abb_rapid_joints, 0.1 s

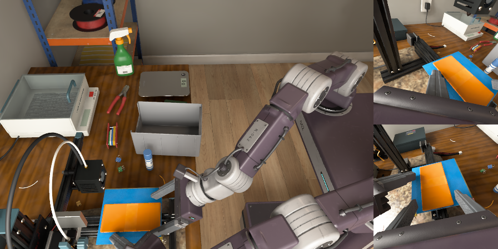R joints -42 62 63 -59 33 86, 613 141 116, 71 0 -71, 0 -100 0, 94. L joints 19 76 43 69 53 -104, 713 206 110, 61 -58 -54, -69 -72 -1, 0. Torso joints 604. Camera 548 478 849, -3 -66 -75, -100 4 1
T_ROB_R: MoveAbsJ [-41.6,61.9,62.7,-59.2,33.2,86.5], vmax, fine, tool0;
T_ROB_R: g_MoveTo 93.9;
T_ROB_L: MoveAbsJ [18.8,76.5,42.8,69.2,52.6,-104.4], vmax, fine, tool0;
T_ROB_L: g_MoveTo 0.0;
Set_torso [604.0];

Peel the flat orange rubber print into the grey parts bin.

T_ROB_R: MoveAbsJ [-41.5,62.8,62.1,-59.4,32.9,86.7], vmax, fine, tool0;
T_ROB_L: MoveAbsJ [18.6,77.6,41.4,67.7,52.5,-102.9], vmax, fine, tool0;
